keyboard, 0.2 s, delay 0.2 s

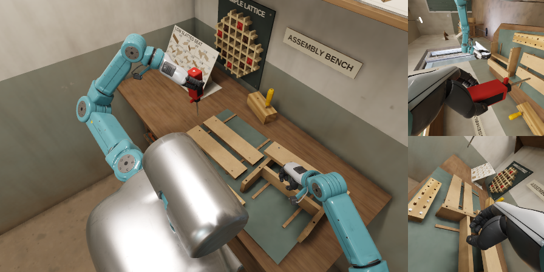R 294 763 419, 0 100 8, -23 -8 97, 17, tips 15 31 124, 24 63 125, 6 63 125. L -34 508 677, 60 62 51, -65 0 76, 36, tips 16 -21 124, 24 -72 126, 6 -71 125. Base. Camera 959, 0 77 64, 100 0 0

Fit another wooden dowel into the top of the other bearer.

R> a52 f12 w11 k1 x1 L> x15
